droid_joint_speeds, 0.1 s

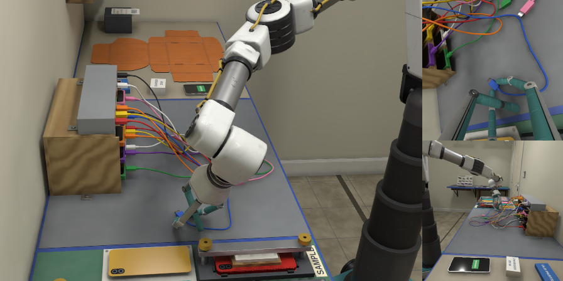R joints 73 -2 -94 40 -128 96 127, 638 -68 865, 9 -56 -82, -14 81 -57, 45, tips 0 53 154, 16 7 199, -15 7 199. Torso joints 459. Base. Camera 1068 762 1596, -44 -74 -50, -87 48 5

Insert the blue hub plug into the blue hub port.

[-0.01, -0.02, 0.00, -0.05, -0.01, -0.02, -0.02, 0.73, 0.000, 0.000, 0.000, -0.006, 0.019, -0.005, -0.004, 0.014, -0.003, 0.000, 0.000, 0.000, 0.00]
